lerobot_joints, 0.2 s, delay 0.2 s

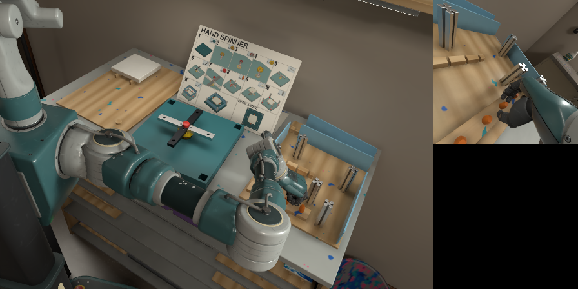R joints 82 112 -100 116 46 -73 96, 290 -589 890, 0 0 -100, 17 -99 0, 25, tips 15 27 125, 23 67 126, 6 67 125, -10 40 66, -22 40 59. Torso joints 670. Base. Camera -406 -443 1708, 72 9 -68, 20 -98 9
{"j1.pos": 82.3, "j2.pos": 112.2, "j3.pos": -100.3, "j4.pos": 116.0, "j5.pos": 45.9, "j6.pos": -73.2, "j7.pos": 96.4, "grip.pos": 26, "thumb_x.pos": 15.3, "thumb_y.pos": 27.1, "thumb_z.pos": 124.7, "index_x.pos": 23.3, "index_y.pos": 66.8, "index_z.pos": 125.8, "middle_x.pos": 6.0, "middle_y.pos": 67.3, "middle_z.pos": 125.4, "ring_x.pos": -9.6, "ring_y.pos": 40.2, "ring_z.pos": 66.0, "little_x.pos": -21.6, "little_y.pos": 39.6, "little_z.pos": 59.2, "t1.pos": 670.0, "forward.pos": 0.0, "left.pos": 0.0, "turn_left.pos": 0.0}

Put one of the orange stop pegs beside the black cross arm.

{"j1.pos": 82.2, "j2.pos": 112.1, "j3.pos": -100.5, "j4.pos": 115.9, "j5.pos": 45.7, "j6.pos": -73.0, "j7.pos": 96.7, "grip.pos": 16, "thumb_x.pos": 15.3, "thumb_y.pos": 33.1, "thumb_z.pos": 124.7, "index_x.pos": 23.3, "index_y.pos": 60.8, "index_z.pos": 125.8, "middle_x.pos": 6.0, "middle_y.pos": 62.3, "middle_z.pos": 125.4, "ring_x.pos": -9.8, "ring_y.pos": 40.2, "ring_z.pos": 66.3, "little_x.pos": -21.4, "little_y.pos": 39.6, "little_z.pos": 58.8, "t1.pos": 670.0, "forward.pos": 0.0, "left.pos": 0.0, "turn_left.pos": 0.0}
